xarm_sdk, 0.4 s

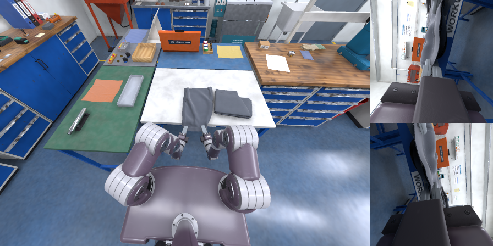R 509 -110 816, 96 27 -3, 4 0 100, 8. L 500 20 814, 97 -25 -4, -4 0 -100, 7. Base. Camera 13 3 1629, 55 3 -84, 5 -100 0
right.set_servo_cartesian([509.3, -110.0, 816.4, 92.0, -0.5, 105.4])
right.set_gripper_position(76)
left.set_servo_cartesian([500.2, 19.5, 814.5, -92.1, -0.3, -104.4])
left.set_gripper_position(60)
base.move(0.0, 0.0, 0.0)

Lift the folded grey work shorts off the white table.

right.set_servo_cartesian([507.4, -108.4, 822.5, 94.0, -1.0, 105.4])
right.set_gripper_position(55)
left.set_servo_cartesian([497.5, 21.2, 820.7, -94.1, -0.9, -104.3])
left.set_gripper_position(38)
base.move(0.0, 0.2, 0.0)
